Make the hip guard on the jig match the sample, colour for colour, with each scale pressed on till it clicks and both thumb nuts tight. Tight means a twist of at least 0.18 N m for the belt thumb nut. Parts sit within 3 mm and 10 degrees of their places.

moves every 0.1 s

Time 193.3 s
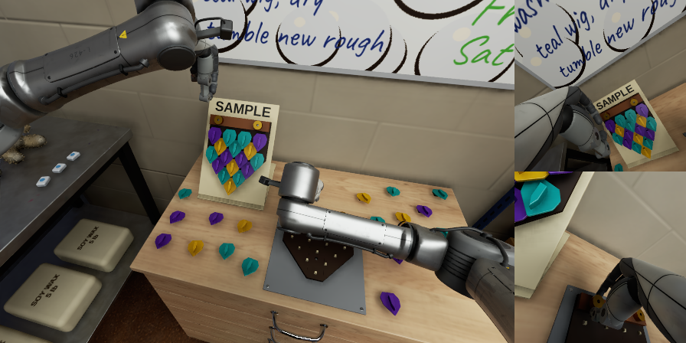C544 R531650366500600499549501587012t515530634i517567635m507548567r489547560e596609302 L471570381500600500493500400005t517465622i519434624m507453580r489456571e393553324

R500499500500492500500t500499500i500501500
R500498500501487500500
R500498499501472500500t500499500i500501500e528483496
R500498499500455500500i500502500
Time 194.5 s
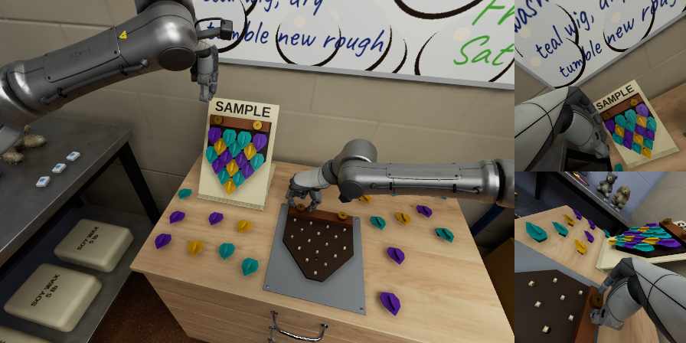C544 R531649366502600501404501530018t515527634i516574635m507548574r489544568e619568307 L471570381500600500493500400005t517465622i519434624m507453580r489456571e392553324

R500497500500463501500e482504513
R499498498499459500500m499500502r500500502
R499499497498452500500m499500502
R498498498498447500500m500500502
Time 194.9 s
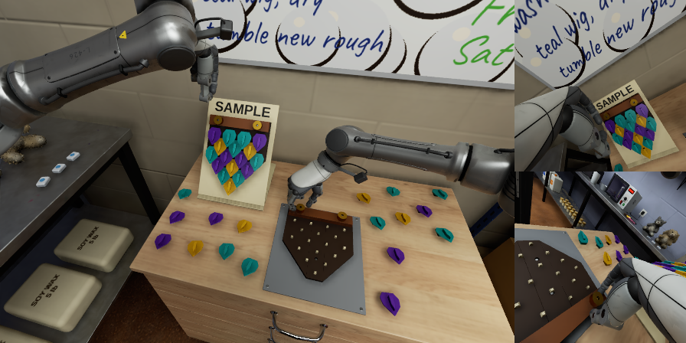C544 R531649366500600502407501464018t515527634i516575635m507548577r489544570e609571313 L471570381500600500493500400005t517465622i519434624m507453580r489456571e392553324

R498499497499446500500m500500502
R499499498499447500500e444503525
R499500498499447499500m500500502
R499500498499459499500r500499501
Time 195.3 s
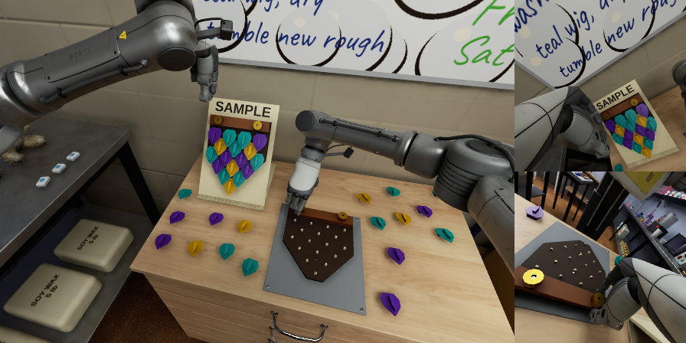C544 R530650366498600502459501409018t515527634i516575635m507548579r489544570e588574322 L471570381500600500493500400005t517465622i519434624m507453580r489456571e393553323

R500499498499480498500m500499501
Rm500499501
hold
hold
